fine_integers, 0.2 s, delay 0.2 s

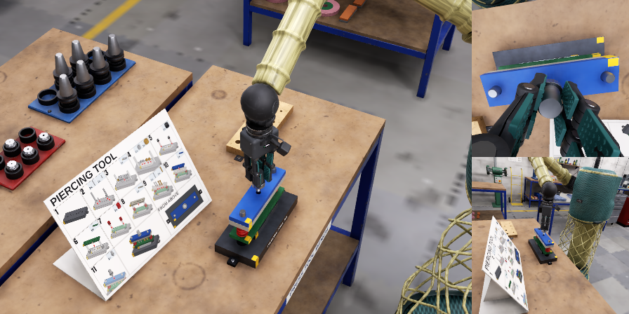R 721 75 200, -1 0 -100, 73 69 -1, 22. Base. Camera 651 1275 1387, 8 -73 -68, -99 -10 0
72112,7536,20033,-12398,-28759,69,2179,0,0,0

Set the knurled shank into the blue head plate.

72102,7512,19787,-12400,-28763,44,0,3,0,4
